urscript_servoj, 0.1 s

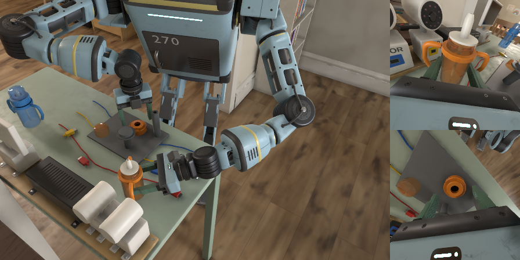R joints 115 30 -106 132 -103 79 -112, 329 -98 62, 1 -1 -100, -57 82 -1, 79. L joints 71 31 -68 88 119 -18 111, 568 -11 56, 37 -90 -21, -92 -38 0, 59. Torso joints 406. Base. Camera 1013 259 739, -70 -16 -70, -23 97 1
servoj([1.9999, 0.5291, -1.8508, 2.2969, -1.8040, 1.3816, -1.9551]) # right
rq_move(71) # right
servoj([1.2395, 0.5349, -1.1840, 1.5272, 2.0739, -0.3059, 1.9312]) # left
rq_move(118) # left
set_torso([0.406])
set_base([0.000, 0.000, 0.0000])

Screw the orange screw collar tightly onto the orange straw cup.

servoj([1.9505, 0.5235, -1.8885, 2.2676, -1.8716, 1.3584, -1.9611]) # right
rq_move(81) # right
rq_move(132) # left
set_base([0.000, 0.000, -0.0001])
